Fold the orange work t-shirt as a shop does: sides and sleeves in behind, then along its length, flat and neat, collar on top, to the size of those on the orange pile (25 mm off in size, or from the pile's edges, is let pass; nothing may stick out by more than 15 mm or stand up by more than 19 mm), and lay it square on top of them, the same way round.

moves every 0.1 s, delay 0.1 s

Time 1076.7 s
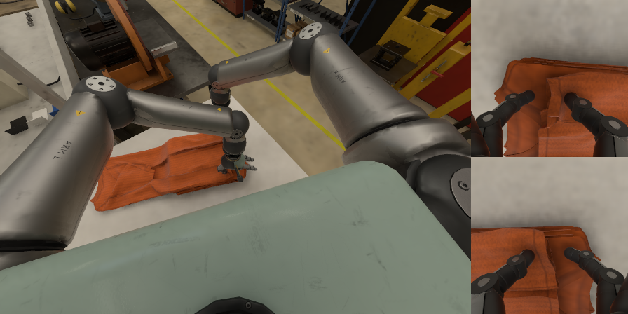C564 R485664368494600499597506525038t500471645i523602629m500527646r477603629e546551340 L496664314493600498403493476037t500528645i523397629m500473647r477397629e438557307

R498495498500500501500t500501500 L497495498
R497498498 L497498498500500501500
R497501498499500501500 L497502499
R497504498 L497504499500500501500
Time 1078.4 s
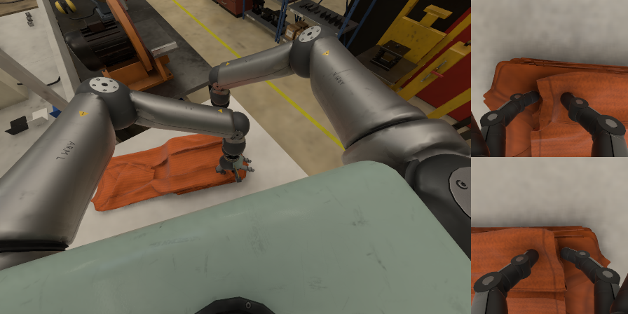C564 R482665367489599497596511524024t500478645i523602629m500520646r477603629e546553340 L493665314489599497404488476024t500522645i523397629m500481647r477397629e439558307

R498500498500500502500t500505500m500496500 L498500498500500501500t500495500m500505500
R498499498t500505500m500496500 L498500498500500502500t500495500m500505500
R498500498500500502500t500505500m500496500 L498500499499500502500t500495500m500505500
R497500498500500502500t500505500m500496500 L497500499499500502500t500495500m500505500
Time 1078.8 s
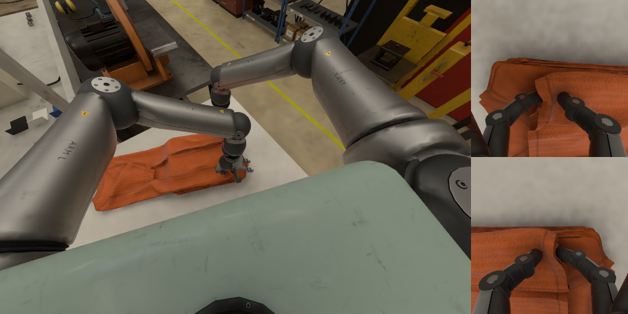C563 R481665367487599497596513524016t500483645i523602629m500517646r477603629e547553340 L492665313487599497404486476015t500518645i523397629m500485647r477397629e440558307

R497500498t500505500m500496501 L497500498t500495500m500505500
R497500498499500501500t500506500m500496501 L497500498t500494500m500505500
R497499498t500506500m500495500 L497500498t500494500m500505500
Rt500506500m500494500 L497500498t500494500m500506500
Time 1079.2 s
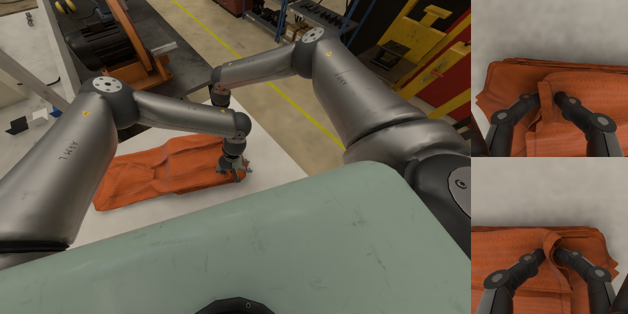C563 R480665367485599496596516524008t500487645i523602629m500513647r477603629e547554340 L491665313485599496404485476007t500514646i523397629m500490647r477397629e440558307

R498500499t500506499m500494499 L498501499t500493499m500506499
Rt500507499m500494499 Lt500499499m500508499
Rt500503499m500493499 Lt500493497i500502501m500510496r500501501
Rt500505498m500493497r500499501 Lt500488495i500506505m500517492r500504503
Rt500510496i500497503m500485494r500497503 Lt500483493i500506505m500522488r500507506
